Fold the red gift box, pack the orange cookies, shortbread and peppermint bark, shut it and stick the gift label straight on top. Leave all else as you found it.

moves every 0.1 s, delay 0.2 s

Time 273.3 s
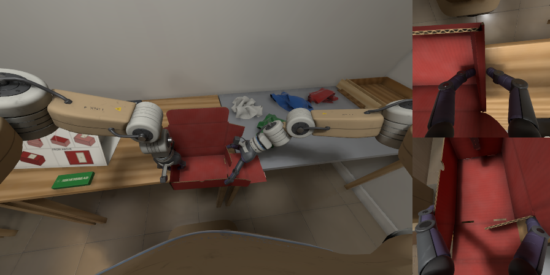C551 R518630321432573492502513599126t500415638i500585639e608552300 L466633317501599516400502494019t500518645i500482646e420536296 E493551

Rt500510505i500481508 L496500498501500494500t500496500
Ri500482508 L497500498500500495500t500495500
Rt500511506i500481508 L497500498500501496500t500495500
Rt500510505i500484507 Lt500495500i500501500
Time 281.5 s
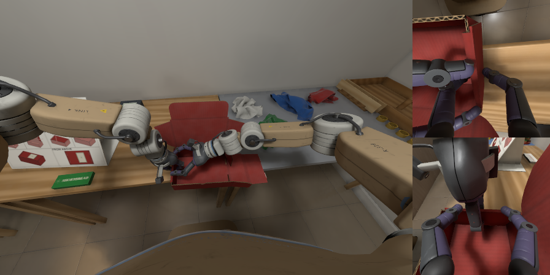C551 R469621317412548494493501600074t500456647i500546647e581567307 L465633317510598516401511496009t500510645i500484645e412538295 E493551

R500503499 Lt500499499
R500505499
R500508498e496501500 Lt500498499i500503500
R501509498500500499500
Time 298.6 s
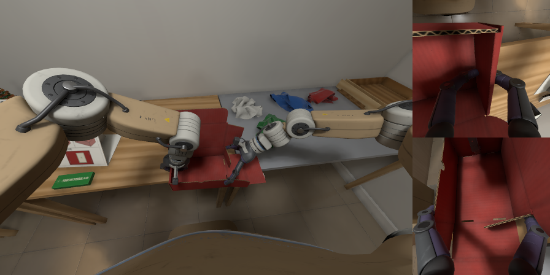C551 R518630320432573492502513599126t500414638i500583639e608552300 L465635316471595514405472490010t500515646i500488644e445536295 E493551

L499502499
L499501499i500501500
Li500500501
Li500500501
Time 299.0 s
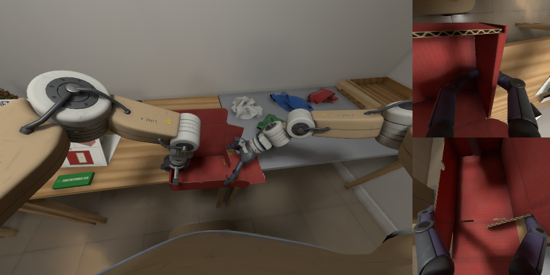C551 R518630320432573492502513599126t500414638i500583639e608552300 L465636316471595514405472490009t500515646i500489643e445537295 E493551

hold
Li500500499
hold
hold
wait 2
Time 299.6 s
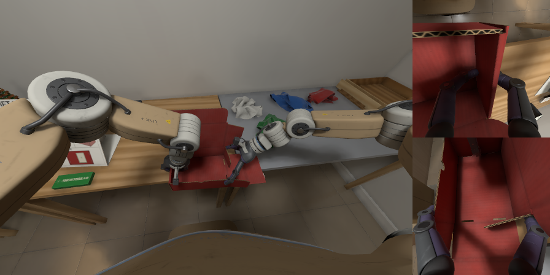C551 R518630320432573492502513599126t500414638i500583639e608552300 L465636316471595514405472490011t500515646i500487644e445537295 E493551

L499500498
Li500502500
hold
hold
L494492498499508500500t500510500i500490502
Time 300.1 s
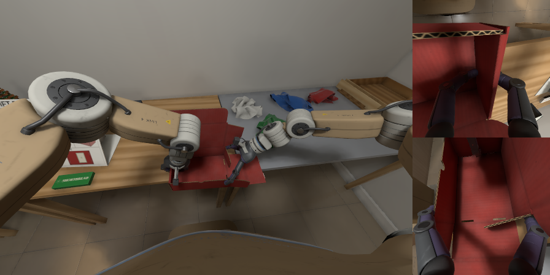C551 R518630320432573492502513599126t500414638i500583639e608552300 L465637316471595514405472490011t500515646i500487643e445537295 E493551

L489486498499516501500t500508500i500489502
L488484499499521503500t500517500i500476502
L490486500500522505500t500505500i500486501
L492487501502523507500t500514500i500478499
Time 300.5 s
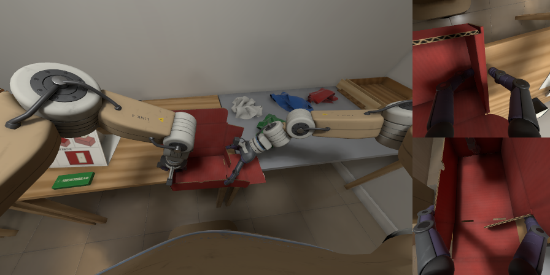C551 R518630320432573492502513599126t500414638i500583639e608552300 L462633316472595517404471504029t500523646i500477646e442535296 E493551

L494487502503524508500t500507500i500486499
L498488502504526509500t500513500i500482498
L501490501506526510500i500494500e517490495
L503492500507526511500i500501500e516496496
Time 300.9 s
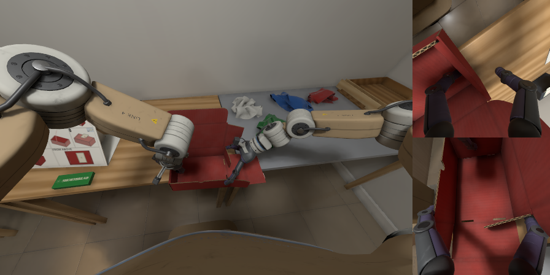C551 R518630320432573492502513599126t500414638i500583639e608552300 L460628317471591529414462534064t500536646i500455646e442529295 E493551

L504493500508527510500t500502500i500507501e509508499
L505494500507528509500i500509501e503512501
L505495501505528509500i500509501e500508501
L505497501503527509500i500509501
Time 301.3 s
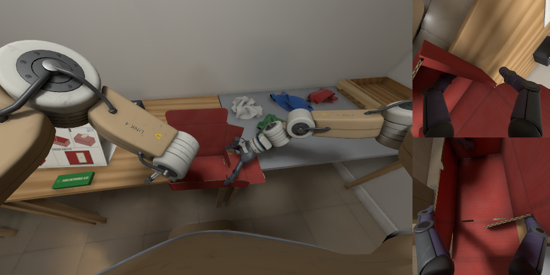C551 R518630320432573492502513599126t500414638i500583639e608552300 L462625319474583549439446558075t500543646i500451646e447527294 E493551

L505499500502526509500i500508500e498504501
L505499500501523509500i500508500e497503501
L504500501500519509500
L502500500500512506500
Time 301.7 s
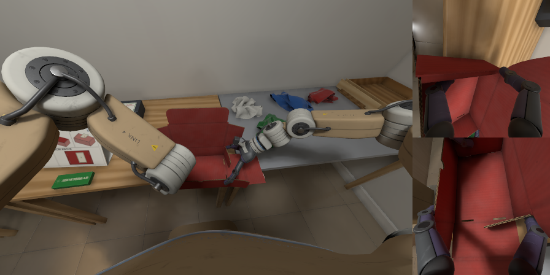C551 R518630320432573492503513599126t500414638i500583639e608552300 L465624319484579560472438573070t500543646i500456647e447529294 E493551

L500499500500505502500
hold
hold
L498502500500501500500
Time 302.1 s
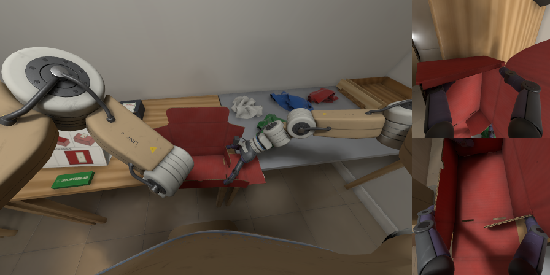C551 R518629320432573493503513599126t500415638i500583639e609552300 L466624320488578562487437577068t500543646i500458647e447529294 E493551

L498505501
L498506501500501500500i500503500
L498506500i500502500
L498507499
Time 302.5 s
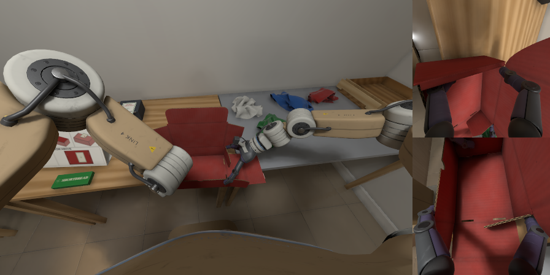C551 R518629320432573493503513599126t500415638i500583639e609552300 L467625320489578562488437577066t500543646i500460647e446530295 E493551

L498506499i500499500
L498504499i500497500
Ri500470509 Li500496500
Lt500498500i500495500
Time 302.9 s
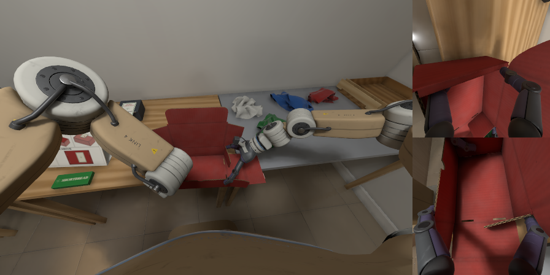C551 R518629320432573493503513599126t500415638i500583639e609552300 L467628321489578562488437577066t500544646i500462646e446532295 E493551

Lt500497500
Li500495500
L497501498499498499500i500495501
L496501498499497499500i500495501
Lt500497501i500495501
L496502498t500496501
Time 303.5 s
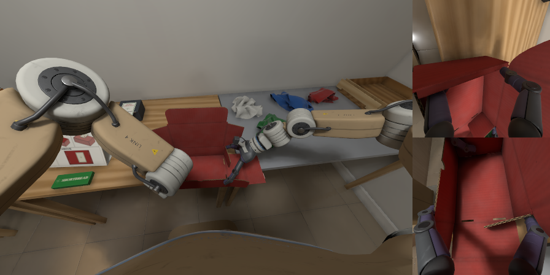C551 R518629320432573493503513599126t500415638i500583639e608552300 L466628321490577562488437577069t500544646i500458646e446533295 E493551

L496503498t500496500i500503499
L496504498t500493500i500510499
Lt500493499
hold
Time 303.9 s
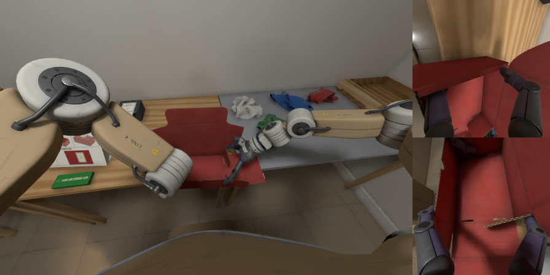C551 R518629320432573493503513599126t500415638i500583639e608552300 L466628321489577562487437576071t500544646i500456647e446533295 E493551

hold
hold
L496498499
L496493499499499500500t500494500i500501500
L496491500499499499500t500493500i500503499
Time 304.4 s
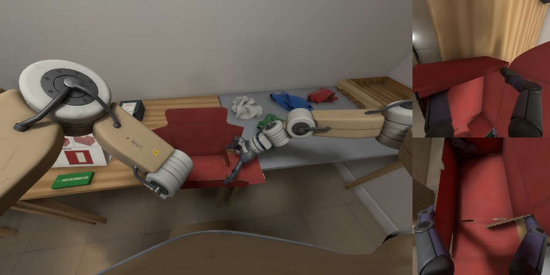C551 R518629320432573493503513599126t500415638i500583639e608552300 L466628321489577563487436576065t500545645i500463646e446533295 E493551

L497492499499498499500t500499501i500499500
L497495499
L497498499t500498500i500502500
L497499499500499499500t500498500
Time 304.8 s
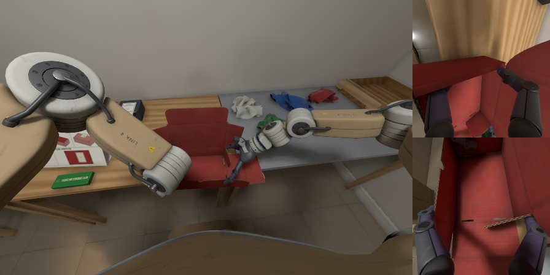C551 R518629320432573492502513599126t500414638i500583640e608552300 L466625321489578562486437577060t500539646i500462646e445531295 E493551

hold
Li500502500
hold
hold
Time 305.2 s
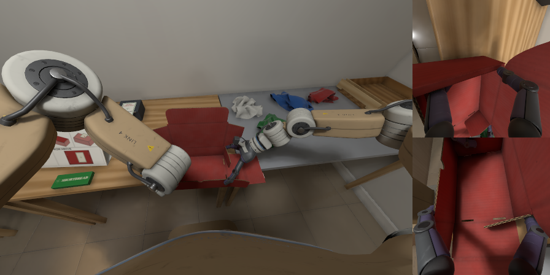C551 R518629320432573492502513599126t500414638i500583640e608552300 L466625321490578562485437576061t500538646i500461647e445530295 E493551

L497500499
L496501499
L496502499
hold
L497501498
L497500498
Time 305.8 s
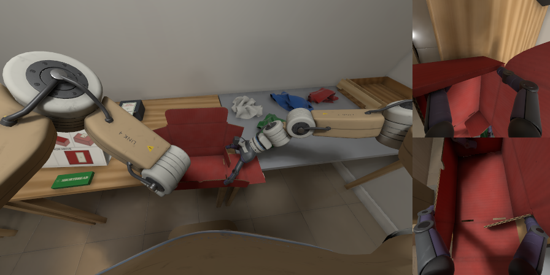C551 R518629320432573492502513599126t500414638i500583640e608552300 L466626321490578562485437576061t500538646i500461647e445531295 E493551

hold
L497499499t500499500
hold
L497500499
L496500499499500501500
L496500499
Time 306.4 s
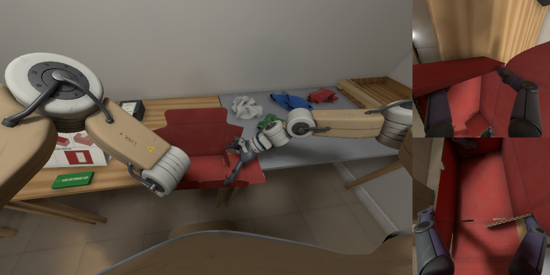C551 R518629320432573492502513599126t500415638i500583640e608552300 L466626321490578562485437576061t500539646i500461647e445531295 E493551

L496501499500500502500
L497501499500500501500
hold
L496500499
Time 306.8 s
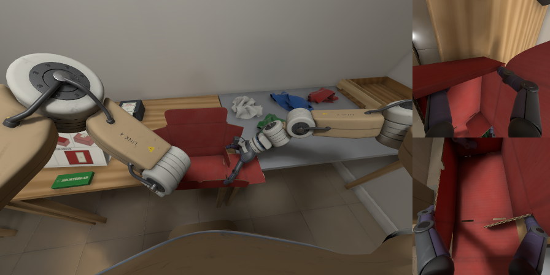C551 R518629320432573492502513599126t500415638i500583640e608552300 L465626321489578562487437576061t500539646i500461647e445531295 E493551

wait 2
L496502499
L496504499
L497506499
L496507499
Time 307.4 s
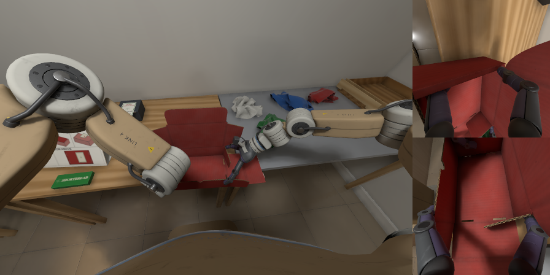C551 R518629320432573492502513599126t500415638i500583640e608552300 L465626321490578562487437577061t500539646i500462647e445532295 E493551

L496507499
hold
L496506500
hold
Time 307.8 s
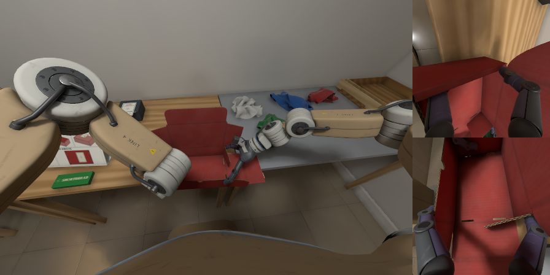C551 R517629321432573492502513599126t500415638i500583640e608552301 L465627321489577563487436576062t500543646i500464646e445533295 E493551

hold
hold
Rt500508504i500485506
Rt500501500i500500501
Rt500498499i500502499
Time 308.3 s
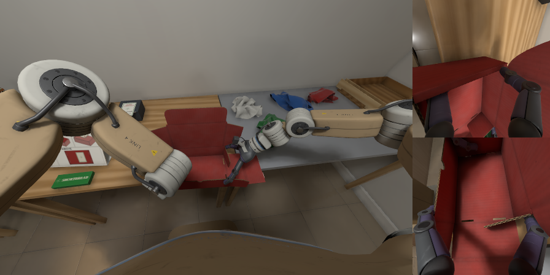C551 R517629321432573492502513599126t500414638i500583640e608552301 L466628321489577563488436576063t500544646i500464646e446533296 E493551

hold
Rt500499499
Ri500499500 Lt500501500i500495500
Ri500501499 Lt500504500i500494500
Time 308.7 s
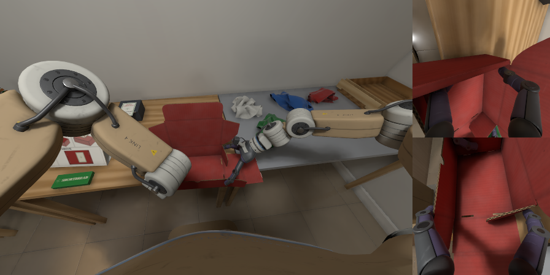C551 R518630320432573492502513599126t500412637i500585638e608552300 L465629321489577562488437576059t500539646i500464646e445534295 E493551

Li500493500
Li500494500
hold
Rt500499500i500502499 Li500496500
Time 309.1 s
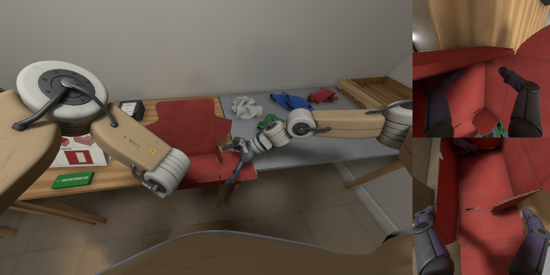C551 R518630320432573492502513599126t500412636i500586638e609552300 L465629321489578562487437577067t500542646i500459646e445534295 E493551

Li500497500
hold
Rt500498499i500503499 Li500499500
Rt500497499i500503499
Ri500503498 Li500501501
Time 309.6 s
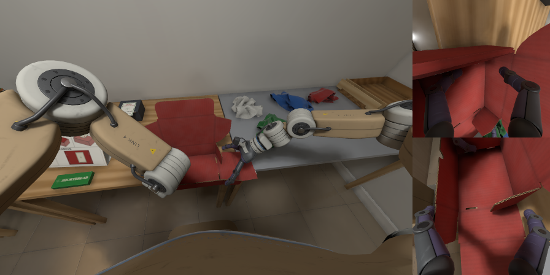C551 R518630320432573492502513599126t500411636i500587637e609552300 L465629321489578562487437577070t500542646i500455646e445534295 E493551

Rt500498499i500502499
R498499499
Ri500501499 Li500502500
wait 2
Ri500501500
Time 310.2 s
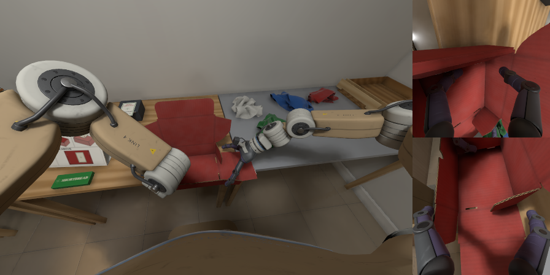C551 R518630320432573492502513599126t500408634i500591635e608552300 L465629321489578562487437577069t500542646i500457647e445534295 E493551

hold
R499498499t500494495i500507497
R498496500498500501500t500491492i500510494
R495495500497500502500
R489494501496500503500 Li500501499
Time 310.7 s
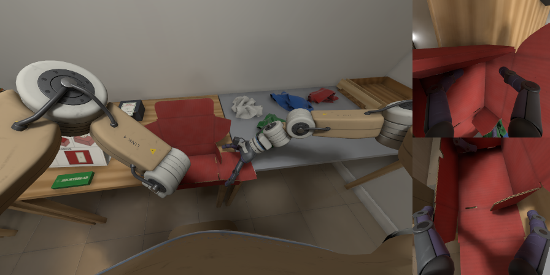C551 R518630320432573492502513599126t500407633i500594634e608552300 L465629321489578562487437577068t500542646i500458647e445534295 E493551

R484494501496501503500
R481495502497502503500
R481498501499502504500
R484502501501501503500e489505504 Li500499500
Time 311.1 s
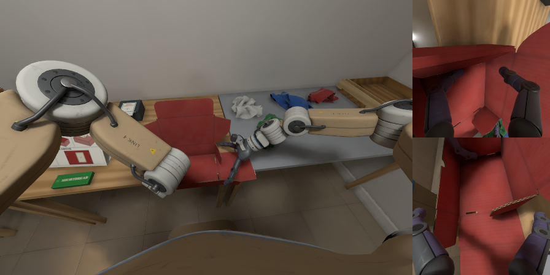C551 R514628321429570489502518598126t500399627i500602629e606553302 L465629321489578562487437577067t500542646i500459646e445534295 E493551

R487504500503500501500t500506506i500493504
R492505499505499498500t500512510i500487508
R496505497506498496500t500512510i500487508
R499502498505497496500t500502501i500500501 Li500498501
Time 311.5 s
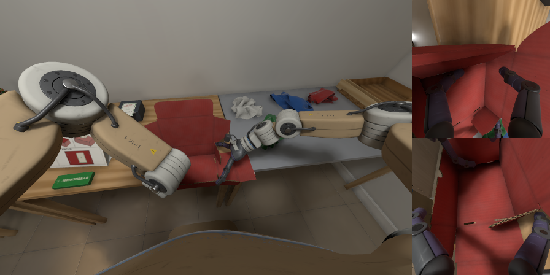C551 R508629322427567490503518598126t500400627i500601630e602555303 L465630321489578562487437577066t500542646i500459646e445534295 E493551

R501499498502496496500t500501500i500495503
R502498499500497497500t500503501i500490506
R501497501500498498500t500503501i500496502
Rt500505503i500496502
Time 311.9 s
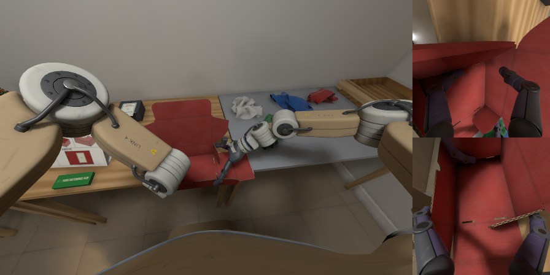C551 R507631321431571491500513599126t500407633i500595634e600555304 L465630321489578562487437577068t500542646i500458647e445534295 E493551

R500498499500499499500t500507505i500494503
Rt500507505i500492504
Rt500506504i500490504
Rt500507504i500488506 Li500501500
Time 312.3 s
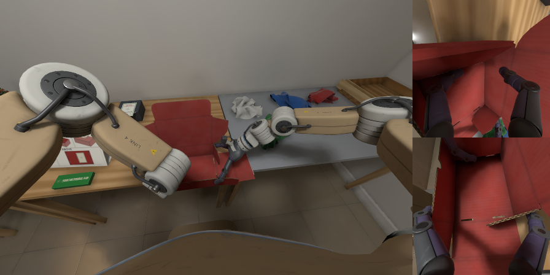C551 R508631322432573489498513599126t500411636i500590636e599553305 L465630321489578562487437577068t500542646i500457647e445534295 E493551

Rt500508504i500487506
Rt500508505i500488506
Rt500509505i500488506
Rt500509505i500487506
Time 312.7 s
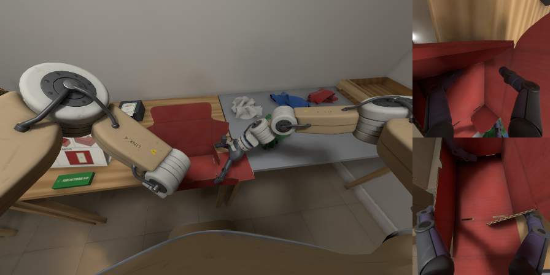C551 R508630322432573489498513599126t500413637i500586638e599553305 L465630321489578562487437577068t500542646i500458647e445534295 E493551

Rt500510505i500486506
L498498498500499499500
L494495497502497497500
L490492495505494494500
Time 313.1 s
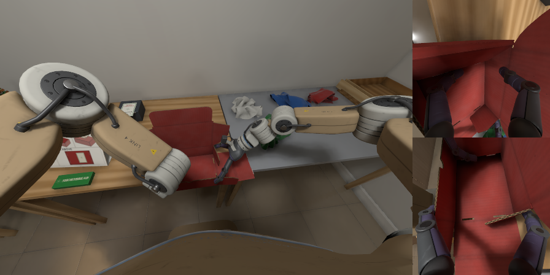C551 R508630322432573489498513599126t500415638i500584639e599553305 L465630321489578562487437577068t500542646i500458647e445534295 E493551

L487491493507493490500
L486490492508493488500i500501499e503497500
R499500499 L486491492508493488500e508497498
Rt500508504i500487505 L490493494506493491500
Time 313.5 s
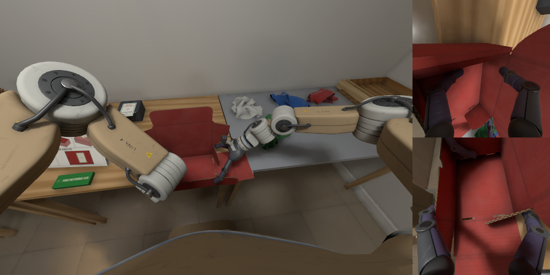C551 R508630322432573489497513599126t500415639i500584639e599553305 L462628319491575565476435572068t500543646i500458647e444534295 E493551

Rt500491496i500512495 L493497496503492493500
Ri500514495 L495501497500493494500i500499500e498499501
L496501498e497497501
L498500498500498499500
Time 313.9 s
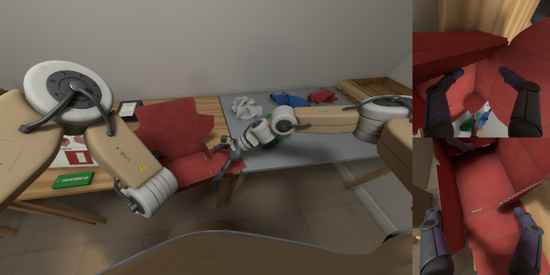C551 R508630322432573489498513599126t500423643i500572645e599553305 L458625318495571570460434563066t500543646i500459646e447533295 E493551

Ri500502499 Li500498501
hold
hold
L498499498500499499500
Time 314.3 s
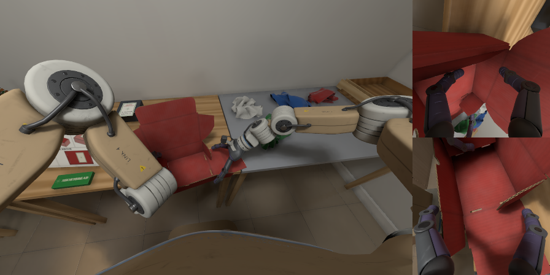C551 R508630322432573489498513599126t500413638i500585640e599553305 L457625317494571570455436562067t500543646i500459646e447533295 E493551

L498499497499499497500
L498499497499499497500
hold
hold
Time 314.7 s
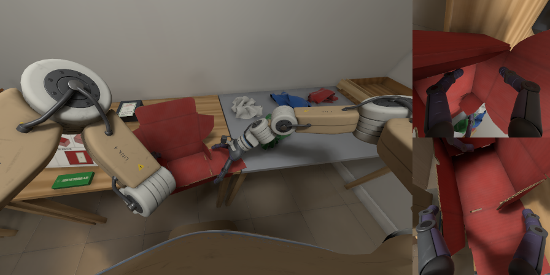C551 R508630322432573489498513599126t500413638i500586639e599553305 L457625317495572569453437562068t500543646i500458647e446533295 E493551

L497497498494493500500t500503500i500497500
L495496498489486500500t500506500i500492500
L492495497486480499500t500511500i500486499
Rt500494495i500506495 L490495495486477498500i500487499
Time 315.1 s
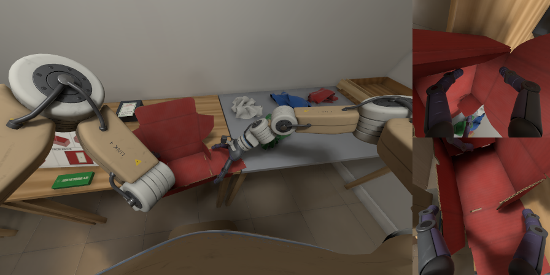C551 R508630322432573489498513599126t500413638i500586639e599553305 L456625317491576565448441562071t500544646i500456647e444531295 E493551

R501499499500499501500t500485488i500517489 L491496494490473497500i500490499e497484498
R502498500499498502500i500516490 L491498493493470495500t500497500i500502500e505488497
R501497504497496502500 L493502491494466491500t500489500i500512501
R499495509496493502500 L492505490493462485500t500481499i500526500
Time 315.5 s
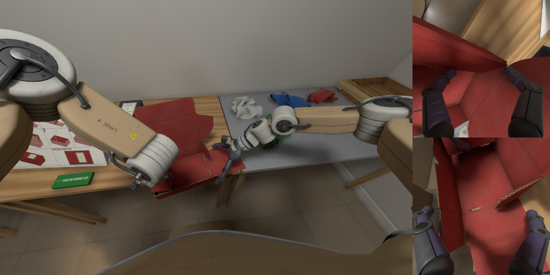C551 R508630322432572488497513599126t500404631i500596633e600553305 L452624315474585545427452549093t500553646i500443646e439525295 E493551

R495494511497490501500 L493509490493459479500t500475497i500536496
R493493510497489500500 L496510491494460475500t500473495i500541492
R495495504498492500500 L500508491496465477500i500534492
L502505492498471481500t500473492i500534488
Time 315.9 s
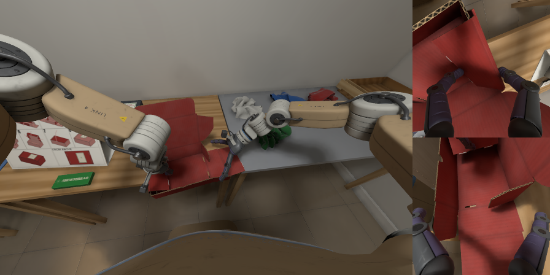C551 R507629325432570477486518597126t500398627i500603629e595552307 L450628311477595523403475505056t500536646i500463647e429525296 E493551

L502501495499483489500t500480496i500524493
R501499499 L501500497t500488498i500516496
Lt500494500i500513497
Lt500497500i500510497
